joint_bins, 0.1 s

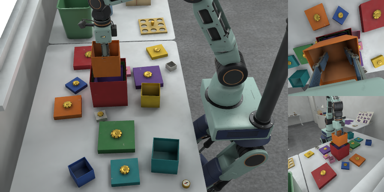R joints 4 22 -20 94 8 65 -27, 496 -157 1002, 0 1 -100, 2 -100 -1, 65. Torso joints 304. Base. Camera 390 899 1857, -3 -70 -71, -100 5 0

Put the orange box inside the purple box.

128 129 128 132 128 122 128 124 128 128 128 128
